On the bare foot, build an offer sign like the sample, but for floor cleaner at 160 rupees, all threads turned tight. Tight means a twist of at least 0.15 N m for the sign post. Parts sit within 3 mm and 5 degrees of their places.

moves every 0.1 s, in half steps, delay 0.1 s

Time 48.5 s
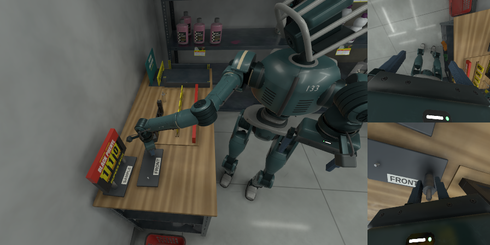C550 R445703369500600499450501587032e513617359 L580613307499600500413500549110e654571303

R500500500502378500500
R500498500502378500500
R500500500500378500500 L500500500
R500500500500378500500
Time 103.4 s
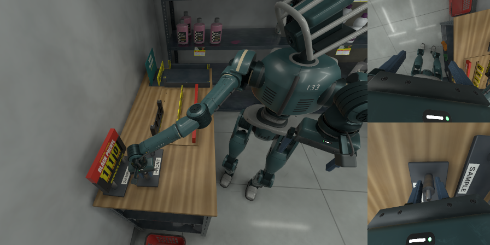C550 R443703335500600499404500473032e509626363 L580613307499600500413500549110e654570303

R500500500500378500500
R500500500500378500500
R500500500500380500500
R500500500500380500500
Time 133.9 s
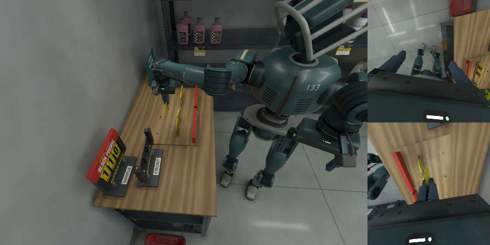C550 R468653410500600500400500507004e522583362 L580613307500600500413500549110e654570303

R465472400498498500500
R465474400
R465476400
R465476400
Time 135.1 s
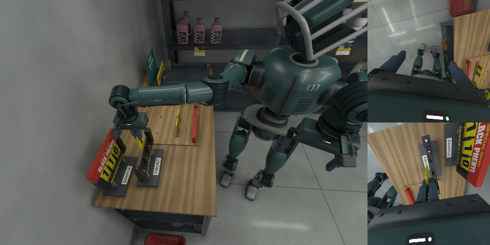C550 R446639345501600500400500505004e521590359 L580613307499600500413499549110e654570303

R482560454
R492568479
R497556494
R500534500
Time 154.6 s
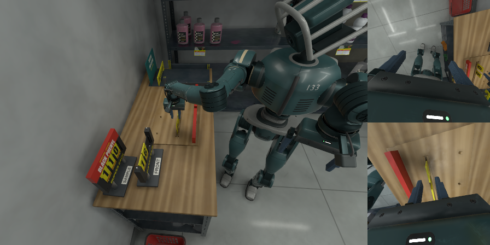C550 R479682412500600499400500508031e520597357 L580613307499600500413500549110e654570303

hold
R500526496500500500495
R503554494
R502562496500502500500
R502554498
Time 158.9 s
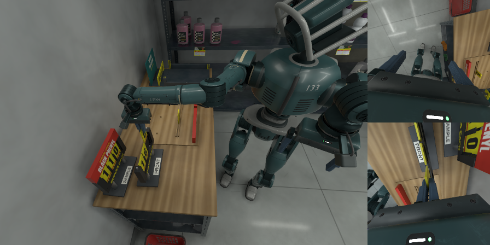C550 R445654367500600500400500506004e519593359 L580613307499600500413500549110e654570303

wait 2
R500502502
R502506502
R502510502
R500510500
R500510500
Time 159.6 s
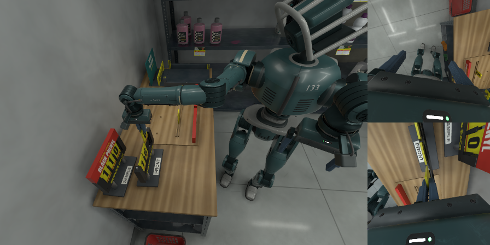C550 R445655367500600500400500505004e519593359 L580613307499600500413500549110e654570303

R500510500
R500510500
R500508500
R500508500
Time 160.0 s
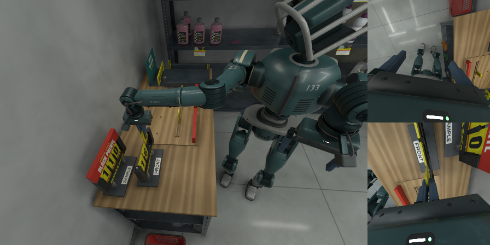C550 R445657367500600500400500505004e519595359 L580613307499600500413500549110e654570303

R500510500
R500510500
R500510500
R500508500
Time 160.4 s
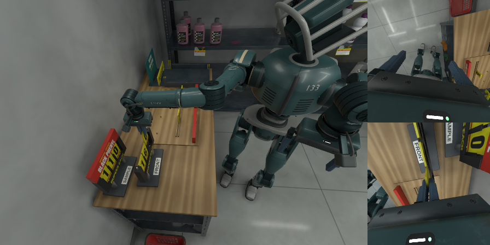C550 R445659367500600500400500505004e519596358 L580613307499600500413500549110e654570303

hold
hold
hold
R500520500
R500540500
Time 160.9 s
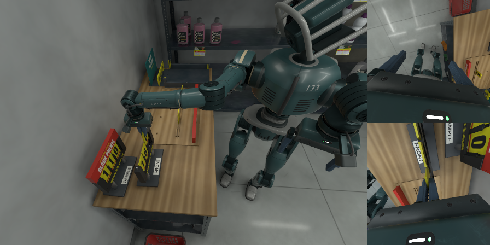C550 R445660367500600500400500505004e519596358 L580613307499600500413500549110e654570303

R500550502
R500546500
R500536500
R500524500
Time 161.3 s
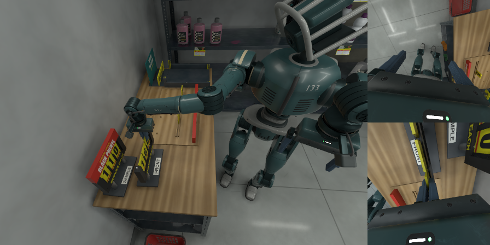C550 R445670367500600500400500506004e518601358 L580613307499600500413500549110e654570303

hold
hold
R500502500
hold
hold
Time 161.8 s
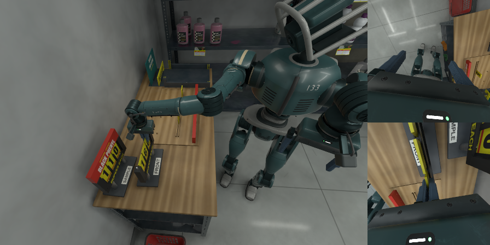C550 R445672367500600500400500506004e517602357 L580613307499600500413499549110e654570303

R500502500500498500516
hold
hold
hold
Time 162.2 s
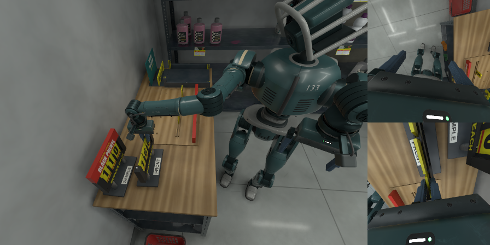C550 R445672367500600500400500505016e517602357 L580613307499600500413500549110e654570303

hold
hold
hold
hold
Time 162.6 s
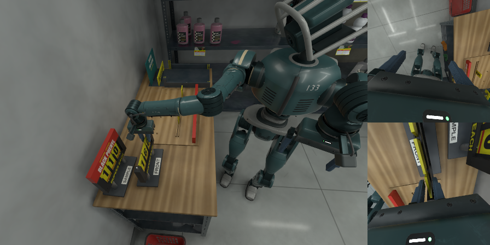C550 R445672367500600500400500505020e517602357 L580613307499600500413500549110e654570303

hold
hold
hold
hold
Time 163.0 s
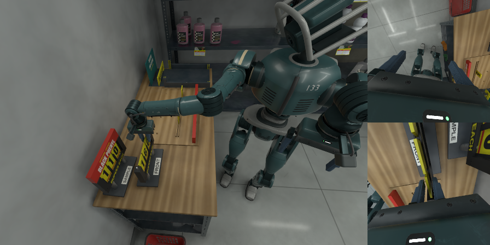C550 R445672367500600500400500505020e517602357 L580613307499600500413500549110e654570303

hold
hold
R500456500
R504414502500500500506
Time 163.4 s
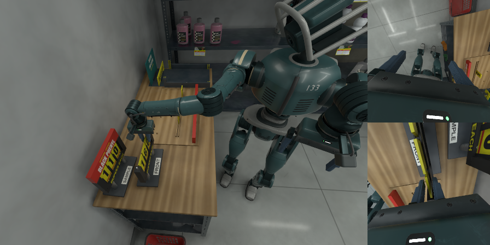C550 R445672367500600500400500505020e517602357 L580613307499600500413500549110e654570303

R518410520
R536438542500502500512
R552472561
R565498575500500498511e537472492
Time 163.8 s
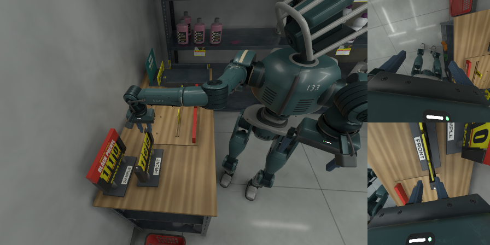C550 R448656372500600499400500505035e522593357 L580613307499600500413500549110e654570303

R571512579e533478493
R571518579500502500511e529484493
R569522579e521490494
R569524579502502498505e512492497
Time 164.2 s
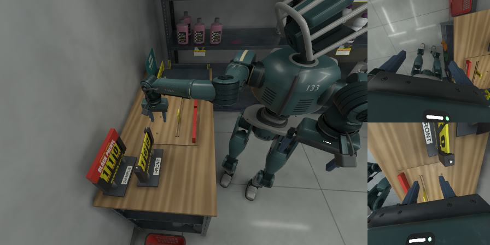C550 R463657388500600499400500506055e529589356 L580613307500600500413500549110e654570303

R569528579e504494500
R569530579e496494504
R567530579502502500500e487496507
R567532577
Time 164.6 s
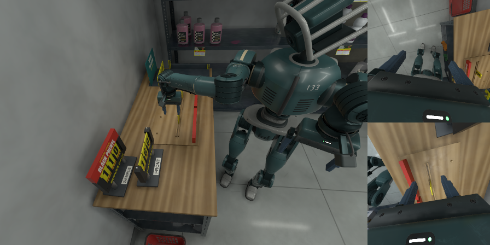C550 R478663405500600499400500507060e530587356 L580613307500600500413500549110e654570303

R567536575
R567542575
R563546574
R561550572
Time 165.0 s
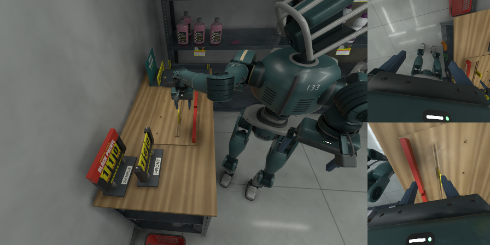C550 R492671420500600499400500507060e523587359 L580613307499600500413499549110e654570303

R554562564
R543574550500500498500
R525568529e445548533
R509554511e468534521
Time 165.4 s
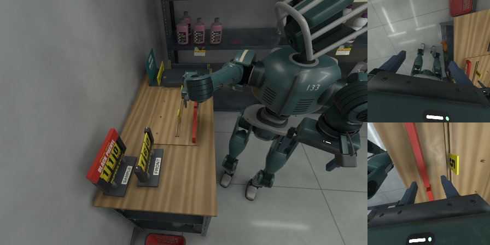C550 R503684434500600499400500508060e506595367 L580613307499600500413499549110e654570303

R502532500
hold
R500502500
hold
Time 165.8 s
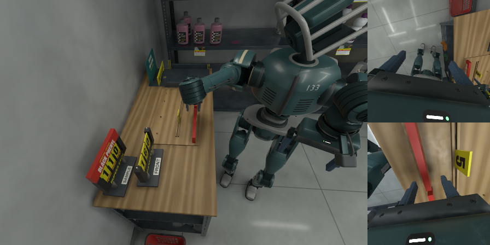C550 R505692435500600499400500508060e502600370 L580613307499600500413499549110e654570303

hold
hold
R500500498
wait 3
R503508466500500500490
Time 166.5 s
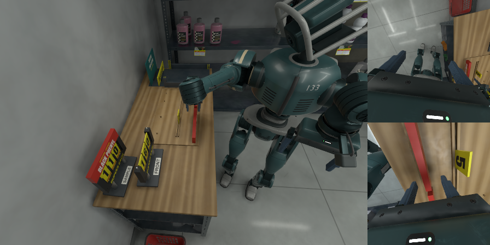C550 R505692435500600499400500508060e502600370 L580613307499600500413500549110e654570303

R505518432500502500480
R506522418
R505526424
R505540452
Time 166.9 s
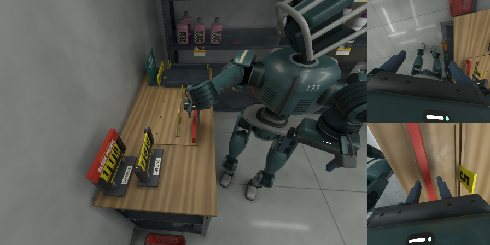C550 R506696421500600500400501508040e512598362 L580613306499600500413500549110e654570303

R502552480
R500552496
R500542498
R500524500
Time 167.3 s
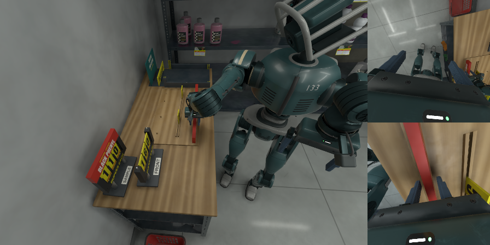C550 R506706417501600500400501509040e515604359 L580613307500600500413500549110e654570303

R500510500
hold
hold
R500500502500500500460
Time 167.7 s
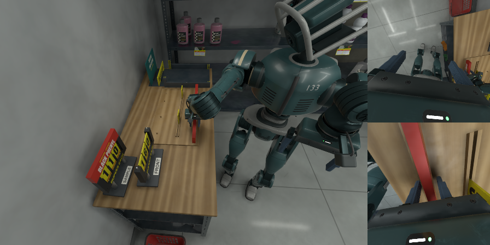C550 R506708417501600499400501509040e514607359 L580613307499600500413500549110e654570303

hold
hold
hold
hold
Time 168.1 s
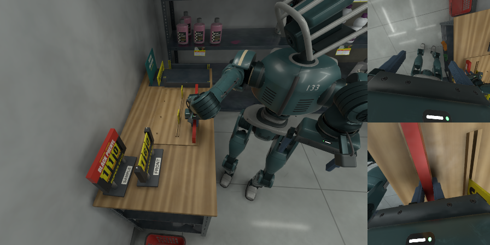C550 R506708417501600499400501509020e514608359 L580613307499600500413500549110e654570303

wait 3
R500472500e504468500
R496444496e514438499
R480424476e534410499
R460418456e552400499
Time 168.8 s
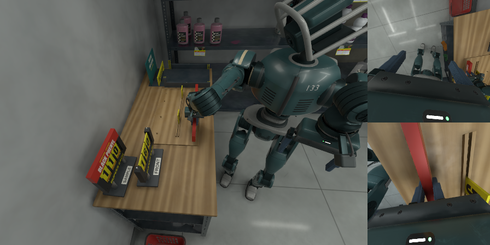C550 R506702417500600499400501508019e515601359 L580613307500600500413500549110e654570303

R445420444500498500500e560408500
R438426438
R436430434
R436434432
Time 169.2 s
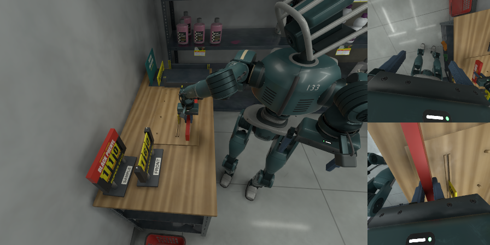C550 R495686406501600499400501507019e527583359 L580613307500600500413500549110e654570303

R436436432500498502500
R434436431
R434438431
R435440429
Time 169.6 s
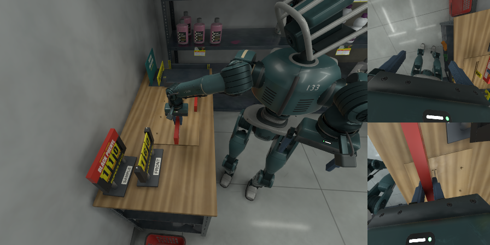C550 R482671392500600500400500506019e537579357 L580613307500600500413500549110e654570303

R433442429498498500500
R433442429
R433444429e473500509
R433446427e465502513
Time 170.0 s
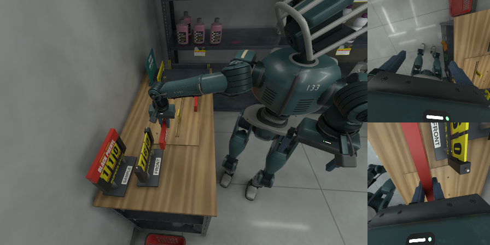C550 R467659377500600500400500506019e535579357 L580613307499600500413500549110e654570303

R431446427e456506514
R429452427500498500500
R431468427
R436490434
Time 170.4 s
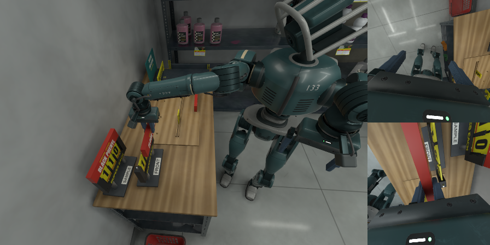C550 R453647361501600500400501506019e526581360 L580613307499600500413499549110e654570303

R460520458
R486542483
R498536496
hold
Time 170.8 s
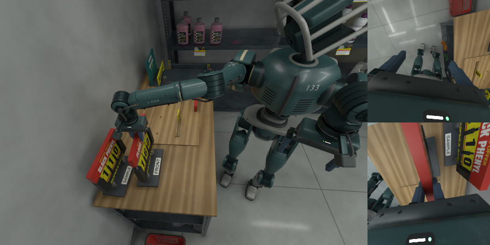C550 R444650352501600500400501505019e518588362 L580613307499600500413500549110e654570303

R500502500
R500502500
hold
hold
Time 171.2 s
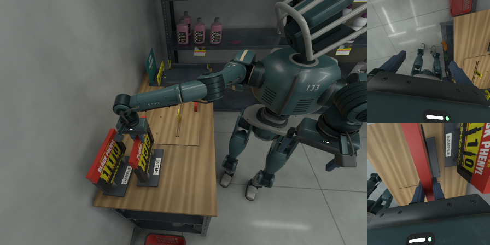C550 R444652352500600500400500505019e518589361 L580613307499600500413500549110e654570303

hold
R502502500
R502506502
R502508502500502500500
R500510500
